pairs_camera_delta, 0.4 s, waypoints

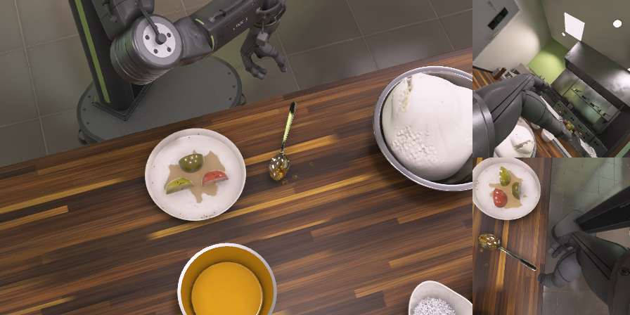R 73 -180 1464, 56 61 57, -76 10 64, 41, tips 13 13 104, 20 66 105, 5 66 105, -8 33 56, -18 33 50. L 300 -433 1273, -28 84 -46, -94 -16 29, 81, tips 13 10 103, 18 -89 104, 3 -89 105, -11 -90 102, -24 -88 86. Camera 1375, 2 -42 -91

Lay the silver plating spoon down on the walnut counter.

done
